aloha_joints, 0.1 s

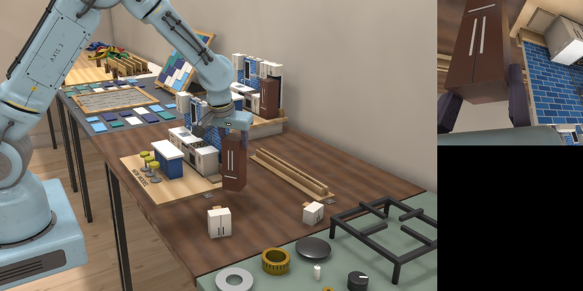R joints 14 31 10 108 0 36 -58, 580 -24 167, 21 16 -97, -58 82 1, 49. Torso joints 584. Base. Camera 88 -906 568, 44 82 -38, 88 -48 -2
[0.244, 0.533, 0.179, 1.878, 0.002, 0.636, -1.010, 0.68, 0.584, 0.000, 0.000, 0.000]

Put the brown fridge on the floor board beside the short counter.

[0.045, 0.488, 0.031, 1.940, 0.043, 0.561, -0.653, 0.59, 0.584, 0.000, 0.000, 0.000]
